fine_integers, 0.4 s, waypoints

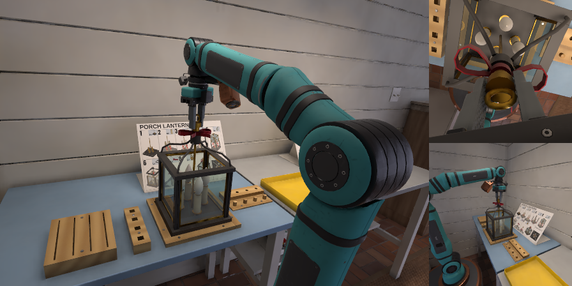R 506 -99 351, 0 0 -100, 23 -97 0, 31. Base. Camera -124 402 555, 69 -65 -31, -66 -74 7
50644,-9912,35051,-31193,-3697,-20,3124,0,0,0

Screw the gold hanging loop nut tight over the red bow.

50652,-10001,35093,-30500,-7502,3,4488,0,7,1
